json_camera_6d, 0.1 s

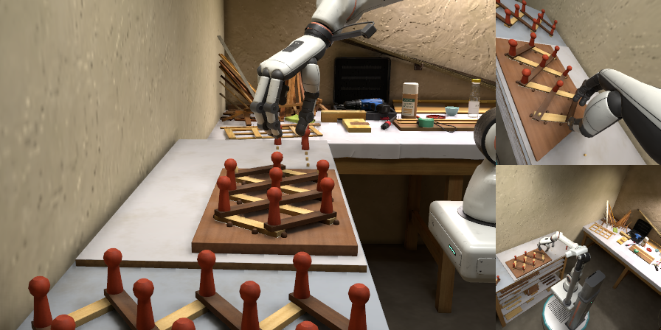R 83 -79 1213, -4 97 24, -86 9 -50, 43, tips 22 34 176, 34 99 178, 9 99 177, -14 57 93, -31 56 83. Base. Camera 363, -1 -97 -25
{"arm": {"position": [0.083, -0.079, 1.213], "rotation": [0.503, 0.224, -0.835, -0.863, 0.086, -0.497], "gripper": 0.043, "thumb": [0.022, 0.034, 0.176], "index": [0.034, 0.099, 0.178], "middle": [0.009, 0.099, 0.177], "ring": [-0.014, 0.057, 0.093], "little": [-0.031, 0.056, 0.083]}, "base": [0.000, 0.000, 0.000]}

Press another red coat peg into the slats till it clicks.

{"arm": {"position": [0.094, -0.091, 1.263], "rotation": [0.526, 0.219, -0.822, -0.850, 0.111, -0.514], "gripper": 0.044, "thumb": [0.022, 0.034, 0.176], "index": [0.034, 0.100, 0.178], "middle": [0.009, 0.098, 0.177], "ring": [-0.015, 0.057, 0.093], "little": [-0.030, 0.055, 0.084]}, "base": [0.000, 0.000, 0.000]}
